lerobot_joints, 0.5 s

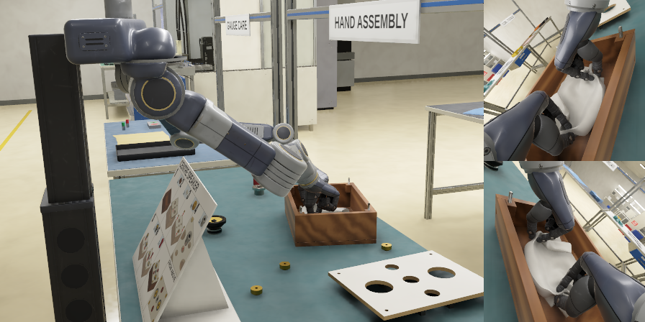R joints 1 54 -82 62 26 -54 51, 550 91 865, -1 0 -100, 93 37 -1, 4, tips 14 22 124, 19 36 120, 7 45 63, -10 43 56, -22 42 51. L joints 46 50 -75 64 72 -54 -43, 577 205 865, 0 0 -100, -67 74 0, 4, tips 15 -24 124, 18 -41 122, 6 -45 63, -11 -43 56, -22 -42 51. Torso joints 671. Base. Camera -26 -1315 1412, 24 94 -24, 97 -25 -4
{"right_j1.pos": 1.4, "right_j2.pos": 54.4, "right_j3.pos": -82.2, "right_j4.pos": 62.5, "right_j5.pos": 26.5, "right_j6.pos": -53.7, "right_j7.pos": 51.3, "right_grip.pos": 4, "right_thumb_x.pos": 13.6, "right_thumb_y.pos": 21.7, "right_thumb_z.pos": 123.9, "right_index_x.pos": 19.3, "right_index_y.pos": 36.1, "right_index_z.pos": 119.6, "right_middle_x.pos": 6.6, "right_middle_y.pos": 44.9, "right_middle_z.pos": 62.5, "right_ring_x.pos": -9.7, "right_ring_y.pos": 43.0, "right_ring_z.pos": 55.9, "right_little_x.pos": -22.0, "right_little_y.pos": 41.9, "right_little_z.pos": 50.9, "left_j1.pos": 46.3, "left_j2.pos": 49.8, "left_j3.pos": -75.0, "left_j4.pos": 63.6, "left_j5.pos": 72.2, "left_j6.pos": -54.1, "left_j7.pos": -43.0, "left_grip.pos": 4, "left_thumb_x.pos": 14.8, "left_thumb_y.pos": -23.8, "left_thumb_z.pos": 123.8, "left_index_x.pos": 18.5, "left_index_y.pos": -40.6, "left_index_z.pos": 121.7, "left_middle_x.pos": 6.4, "left_middle_y.pos": -44.7, "left_middle_z.pos": 62.8, "left_ring_x.pos": -10.5, "left_ring_y.pos": -43.3, "left_ring_z.pos": 55.8, "left_little_x.pos": -21.8, "left_little_y.pos": -41.5, "left_little_z.pos": 51.0, "t1.pos": 670.6, "forward.pos": 0.0, "left.pos": 0.0, "turn_left.pos": 0.0}

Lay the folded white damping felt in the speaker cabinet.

{"right_j1.pos": 1.1, "right_j2.pos": 53.7, "right_j3.pos": -82.4, "right_j4.pos": 61.7, "right_j5.pos": 25.8, "right_j6.pos": -52.9, "right_j7.pos": 51.7, "right_grip.pos": 0, "right_thumb_x.pos": 16.8, "right_thumb_y.pos": 37.9, "right_thumb_z.pos": 120.1, "right_index_x.pos": 21.1, "right_index_y.pos": 28.9, "right_index_z.pos": 115.4, "right_middle_x.pos": 6.6, "right_middle_y.pos": 44.2, "right_middle_z.pos": 63.1, "right_ring_x.pos": -9.8, "right_ring_y.pos": 43.2, "right_ring_z.pos": 55.7, "right_little_x.pos": -21.7, "right_little_y.pos": 41.8, "right_little_z.pos": 51.2, "left_j1.pos": 46.8, "left_j2.pos": 49.5, "left_j3.pos": -76.4, "left_j4.pos": 63.3, "left_j5.pos": 72.9, "left_j6.pos": -52.9, "left_j7.pos": -43.6, "left_grip.pos": 0, "left_thumb_x.pos": 17.0, "left_thumb_y.pos": -41.8, "left_thumb_z.pos": 119.1, "left_index_x.pos": 21.3, "left_index_y.pos": -27.7, "left_index_z.pos": 114.6, "left_middle_x.pos": 6.4, "left_middle_y.pos": -44.3, "left_middle_z.pos": 63.1, "left_ring_x.pos": -10.8, "left_ring_y.pos": -43.6, "left_ring_z.pos": 55.5, "left_little_x.pos": -21.1, "left_little_y.pos": -40.6, "left_little_z.pos": 51.9, "t1.pos": 671.1, "forward.pos": 0.0, "left.pos": 0.2, "turn_left.pos": 0.0}
